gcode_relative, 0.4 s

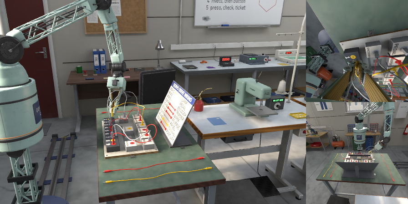R 571 210 905, -21 -58 -79, 94 -35 0, 9. Base. Camera 489 -1459 1556, 20 92 -34, 98 -21 0

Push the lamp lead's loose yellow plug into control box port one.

G91 G1 X-19.0 Y8.1 Z-1.6 A0.0 B0.0 C0.0 S0.3
